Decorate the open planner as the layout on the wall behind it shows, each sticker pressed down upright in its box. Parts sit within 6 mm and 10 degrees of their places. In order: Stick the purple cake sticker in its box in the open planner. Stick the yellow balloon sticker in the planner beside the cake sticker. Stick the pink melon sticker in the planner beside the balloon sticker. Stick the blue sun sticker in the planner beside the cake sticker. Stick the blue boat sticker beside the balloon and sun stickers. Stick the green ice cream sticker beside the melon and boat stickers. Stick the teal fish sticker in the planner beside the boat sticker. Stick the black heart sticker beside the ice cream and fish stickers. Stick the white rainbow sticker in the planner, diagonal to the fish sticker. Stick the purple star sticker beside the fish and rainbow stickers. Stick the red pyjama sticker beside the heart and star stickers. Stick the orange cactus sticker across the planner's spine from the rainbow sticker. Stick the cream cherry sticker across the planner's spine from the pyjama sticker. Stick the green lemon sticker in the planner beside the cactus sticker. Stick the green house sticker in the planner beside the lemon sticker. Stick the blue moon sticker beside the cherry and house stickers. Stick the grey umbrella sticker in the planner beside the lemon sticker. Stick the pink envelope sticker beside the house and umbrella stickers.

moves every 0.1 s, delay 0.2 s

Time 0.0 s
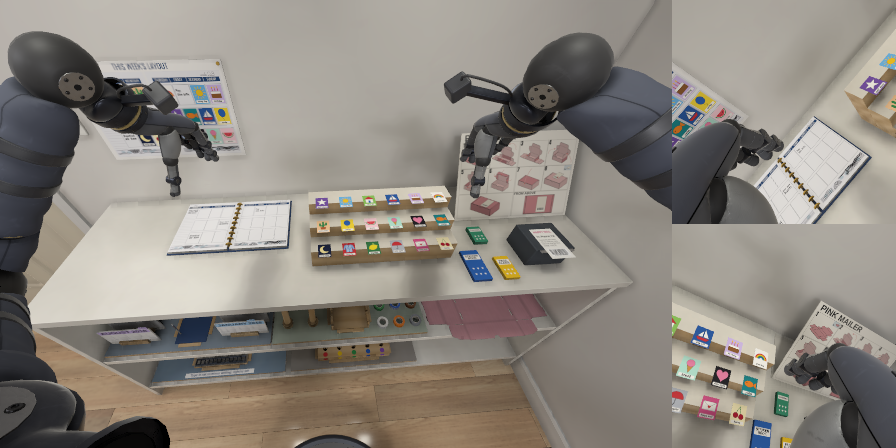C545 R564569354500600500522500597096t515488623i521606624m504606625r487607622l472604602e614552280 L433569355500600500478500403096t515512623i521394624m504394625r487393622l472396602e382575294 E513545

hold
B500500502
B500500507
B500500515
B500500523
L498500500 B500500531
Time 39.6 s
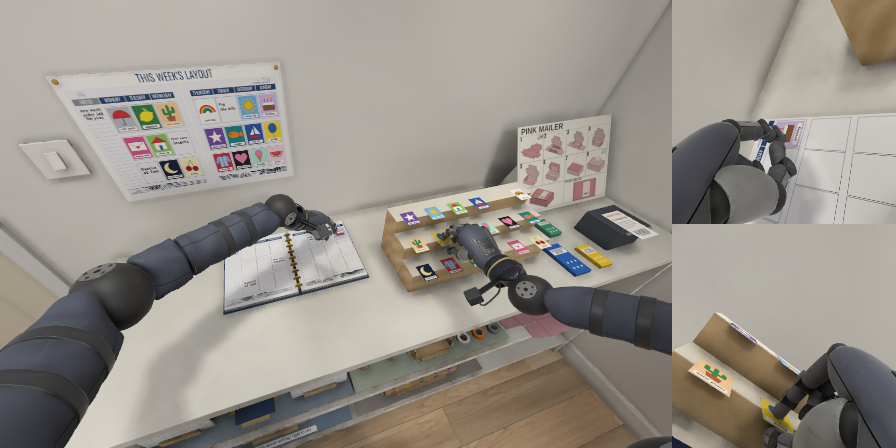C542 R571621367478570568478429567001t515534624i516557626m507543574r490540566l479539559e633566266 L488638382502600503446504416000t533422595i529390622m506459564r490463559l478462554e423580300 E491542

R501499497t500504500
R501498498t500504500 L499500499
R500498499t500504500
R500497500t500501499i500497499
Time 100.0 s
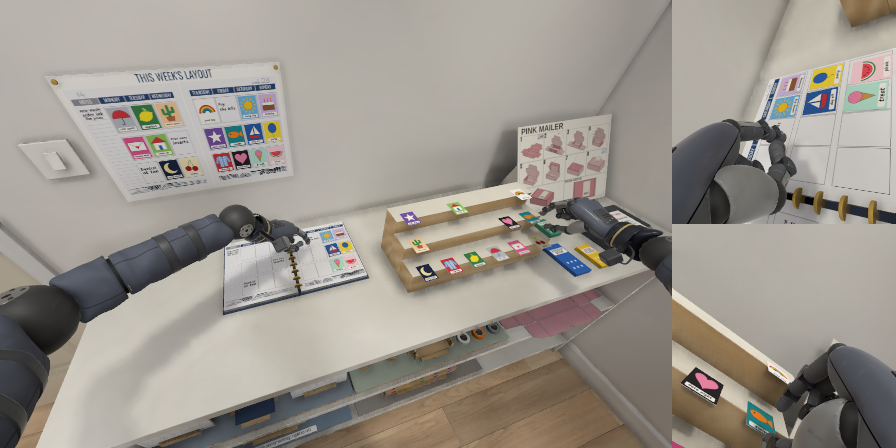C542 R642615382480575563477434571010t515529625i515565625m507544574r490540566l479539559e629583264 L467638373502600503442503419000t533422594i529390622m506459564r490463559l478462554e402580291 E491542

hold
hold
R498509505503501499500
R496517511505503499500
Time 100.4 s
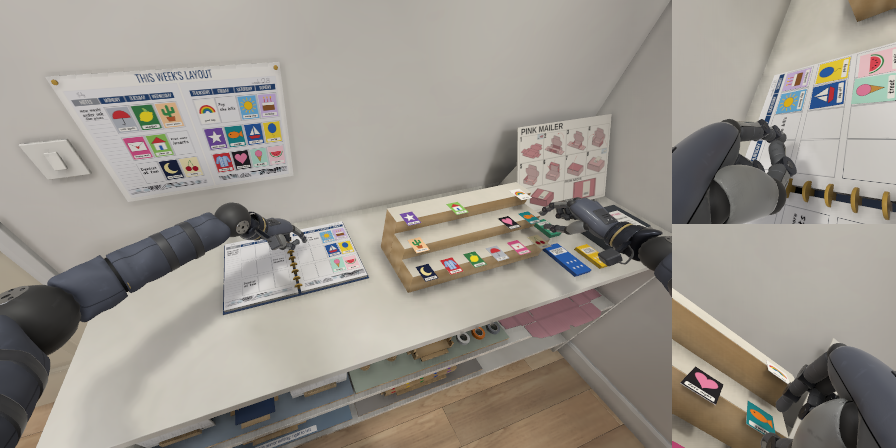C542 R642615383480575563478434571010t515529625i515565625m507544574r490540566l479539559e629583264 L465638374502600503442503419000t533422594i529390622m506459564r490463559l478462554e402580291 E491542

R494516514504503499500
R495509513504503499500t500504500i500497500
R497504508t500505500i500496500 L500500500
R498502503t500505500i500496500
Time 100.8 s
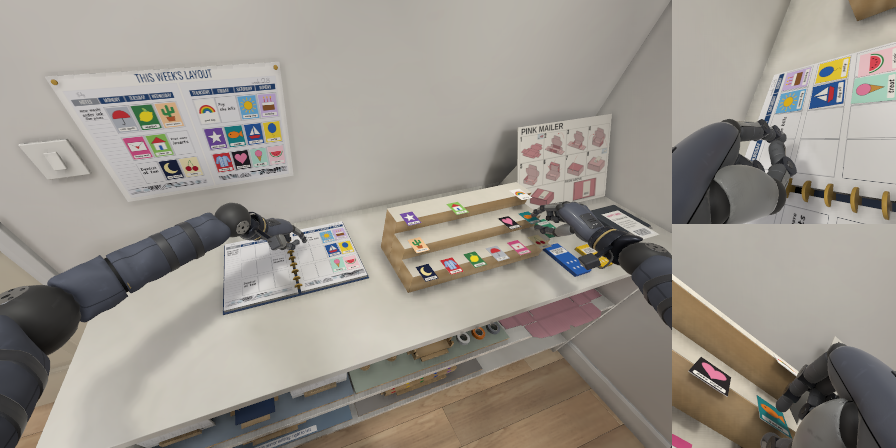C542 R640620387484572568479430568010t515529625i515565625m507544574r490540566l479539559e626589267 L465638374502600503442503419000t533422594i529390622m506459564r490463559l478462554e401580291 E491542

Rt499505500i500496500
R501500499t500505500i501496500
R501499498t500505499i501496500
R501499497t500506499i500495500
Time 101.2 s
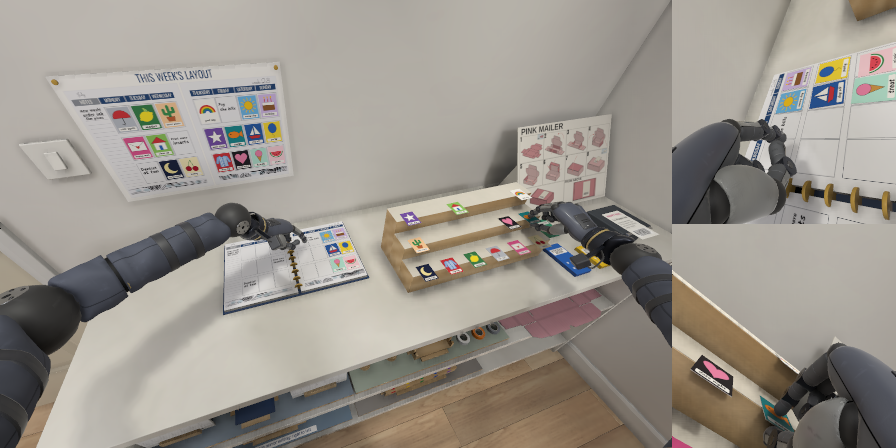C542 R640621389485570569480429568002t515535625i516560625m507544574r490540566l479539559e624591269 L465638374502600503442503419000t533422594i529390622m506459564r490463559l478462554e402580291 E491542

R500498497t500505500i500495500
R500498498i499500500
R500498499t500499500i500498499
R500497499t500503498i501493498m500500499r500500499
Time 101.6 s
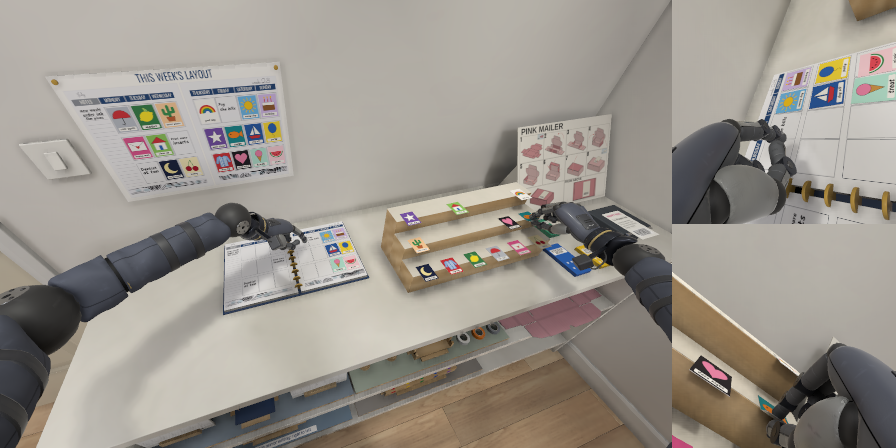C542 R640621388485570569480429567000t515541624i516556626m507544574r490540566l479539559e624591268 L465638374502600503442503419000t533422594i529390622m506459564r490463559l478462554e402580291 E491542

Rt501507496i502489496m500500497r500500497l500500498
R501499500t501510496i502489496l501500497
Rm500500497r500500497
Rm500500497r500500497l501501497
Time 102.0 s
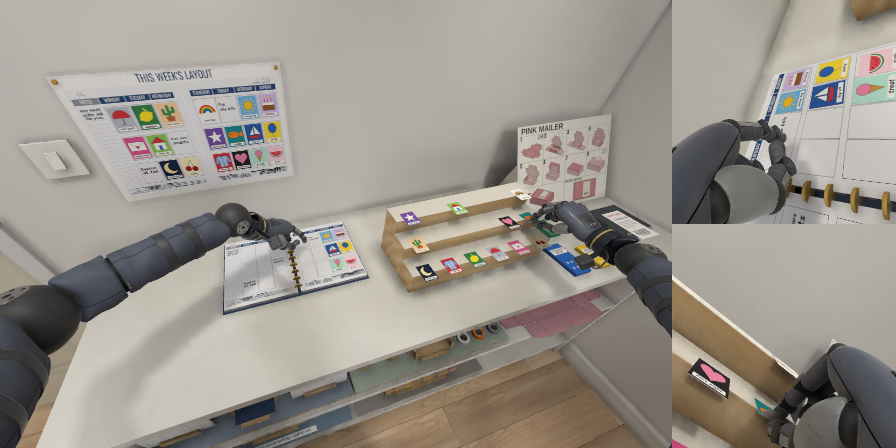C542 R640620387485570569480429568000t515541624i517553625m507544573r490540564l479539558e625590267 L465638374502600503442503419000t533422594i529390622m506459564r490463559l478462554e402580291 E491542

R499499500m500500497r500500497
R499495499m500500497r500500497l500500498
R500490499m500500497r500500497l500500498
R501482498m500500497l500500498
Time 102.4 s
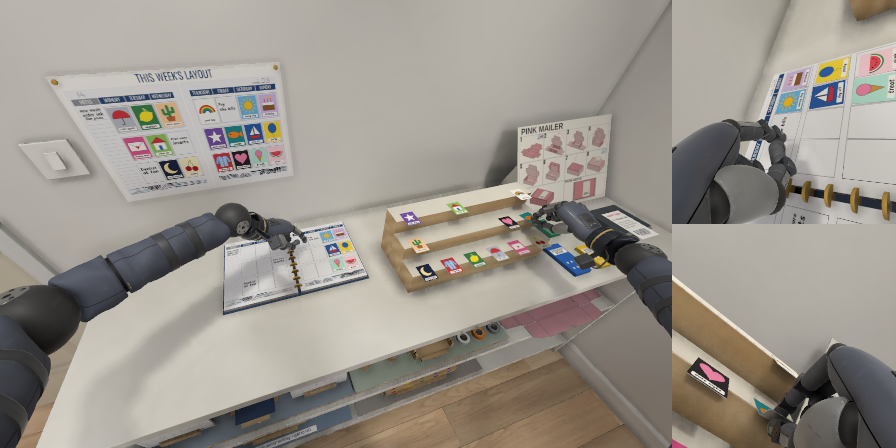C542 R640620388485570569480429568000t515542623i517553625m507544569r490540561l479540555e625590267 L465638374502600503442503419000t533422594i529390622m506459564r490463559l478462554e402580291 E491542

R499477496
R492476495m500500497r499501498l500501499
R482479495501501501500
R468479494
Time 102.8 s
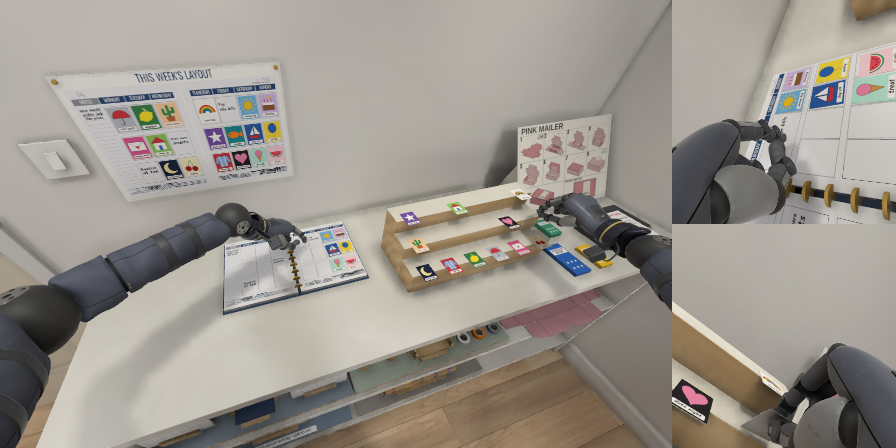C542 R640612386485570569480429568000t515542623i517553625m507544566r491540558l479540553e628586265 L465639374502600503442503419000t533422594i529390622m506459564r490463559l478462554e402580291 E491542

R456478493500501501500m500501498r500501499l500501499
R448479492500501501500
R446482493501500502500
R446485494501500502500t502509497r500502499
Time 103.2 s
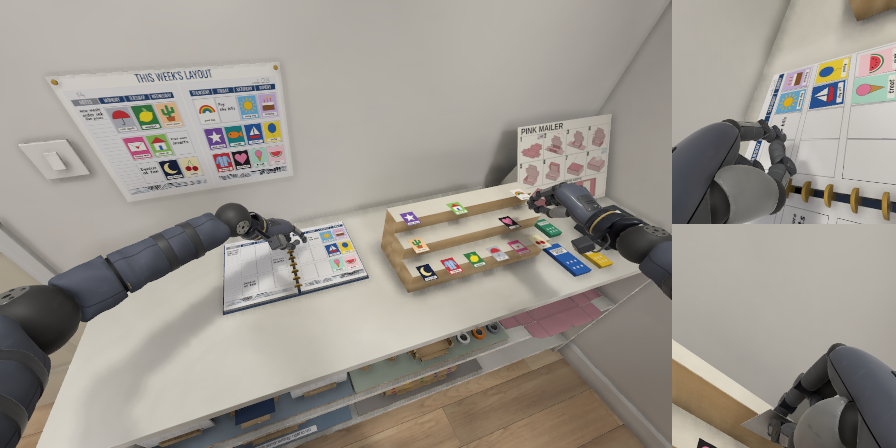C542 R625602384485570570482428567000t515542623i517553625m507545563r490541557l478541552e632579257 L465639374502600503442503419000t533422594i529390622m506459564r490463559l478462554e402580291 E491542

R446487495
R444489495501501501500
R444490495e501486512
R446493495501500501500
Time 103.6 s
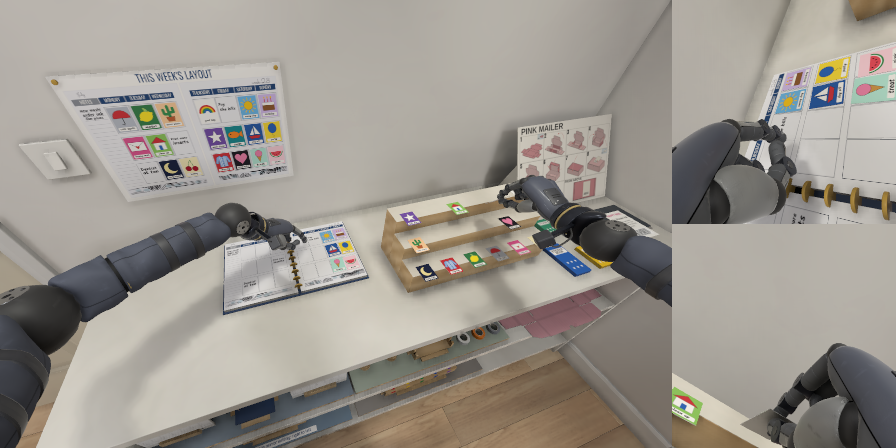C542 R601596381484569571484428567000t515542623i517553625m507545562r490543556l478541551e635572255 L465639374502600503442503419000t533422594i529390622m506459564r490463559l478462554e402580291 E491542

R447495496
R446498497500501501500
R445500497500501501500
R443503497500501501500
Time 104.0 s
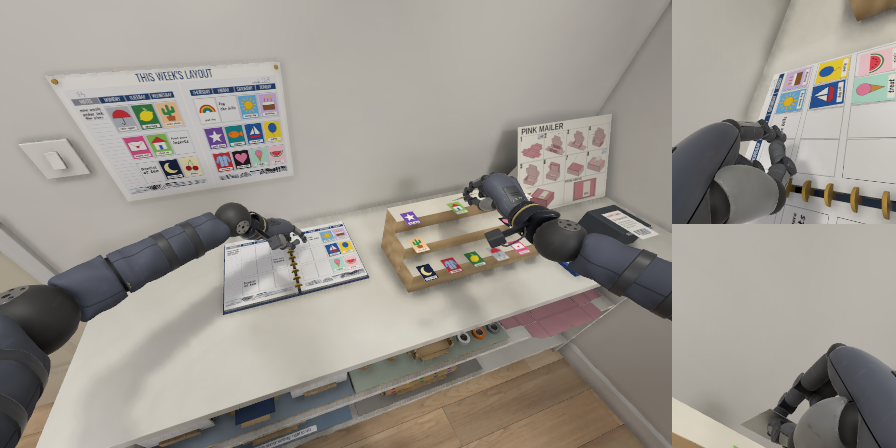C542 R578593379484568572485426566000t515542623i517553625m507545562r490543556l478541551e634570261 L465638374502600503442503419000t533422594i529390622m506459564r490463559l478462554e402580291 E491542

R443505497
R444507498501500501500
R445509498501501502500e466539525
R446513499
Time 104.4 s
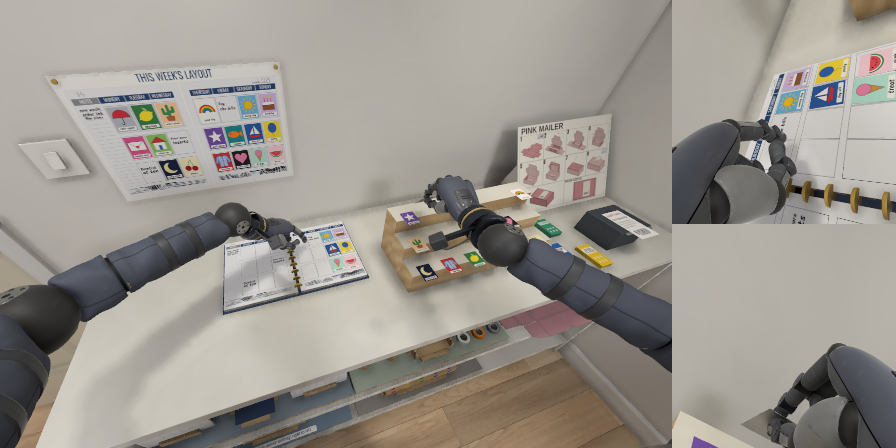C542 R553595378484568572487426566000t515542623i517553625m507545562r490543556l478541551e626586272 L465638374502600503442503419000t533422594i529390622m506459564r490463559l478462554e402580291 E491542

R446515499501501501500
R447519500
R448521500501501501500e455531513
R450525500
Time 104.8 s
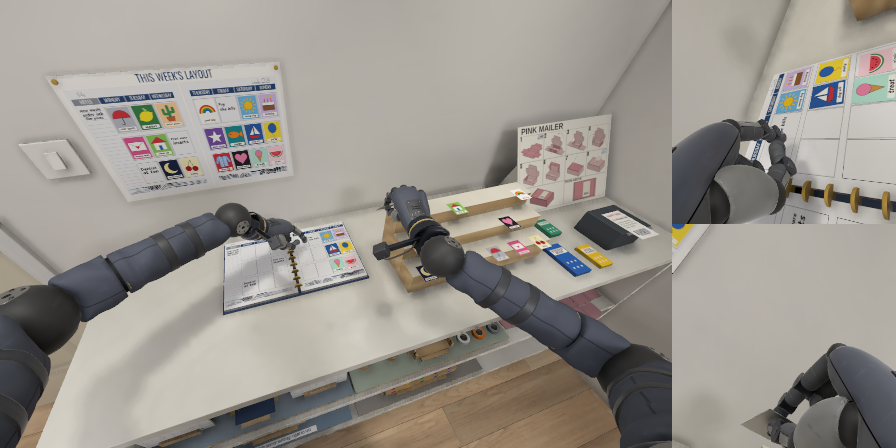C542 R530601378484566573490425566000t515542623i517553625m507545562r490543556l478541551e609603282 L465639374502600503442503419000t533422594i529390622m506459564r490463559l478462554e402580291 E491542

R452528501501501501500
R454532501500501502500
R456534501e458520499
R460537502501501501500e461516497
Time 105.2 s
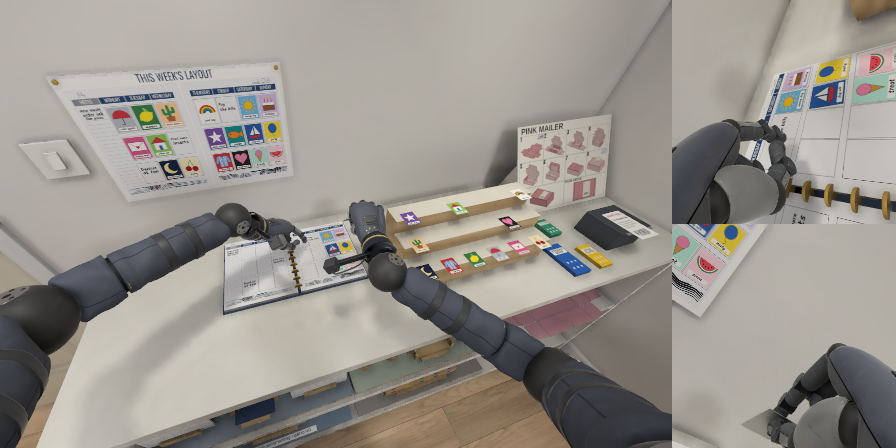C542 R508612378484566574492425565000t515542623i517553625m507545562r490543556l478541551e589616286 L465639374502600503442503419000t533422594i529390622m506459564r490463559l478462554e402580291 E491542

R464540503501501501500e463514495
R472539502501501502500e469511493
R481535502e478507494
R490526500
